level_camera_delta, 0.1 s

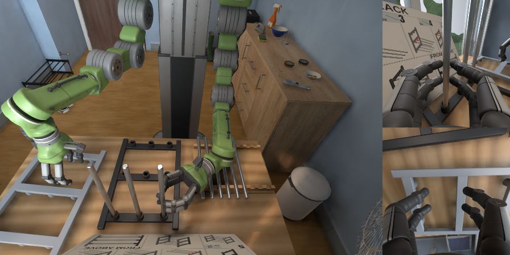R -353 571 361, 0 100 0, -7 0 -100, 61, tips 18 -39 147, 18 39 147, -18 39 147, -18 -39 147. L -41 546 256, -73 0 -68, -68 1 73, 12, tips 19 14 146, 18 -14 146, -18 -14 146, -18 14 147. Base. Camera 666, 4 70 71, 100 -6 0

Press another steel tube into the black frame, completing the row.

R500499500500500500501t500500500i500500500m500500500r500500500 L501500501500500500510t500506500i500493500m500493500r500507500 B500500500
